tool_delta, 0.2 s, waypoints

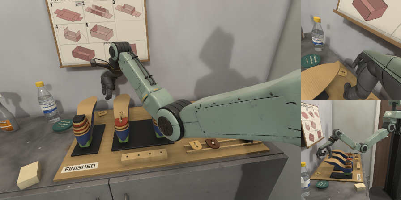R -239 284 661, -22 97 -11, -44 1 90, 37, tips 20 17 137, 20 95 139, 8 52 89, -14 48 80. Base. Camera 423, -2 43 90, 100 5 0

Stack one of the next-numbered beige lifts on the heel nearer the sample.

R508530530500501497501t500500500i499501500m500500500r500500500 B500500500
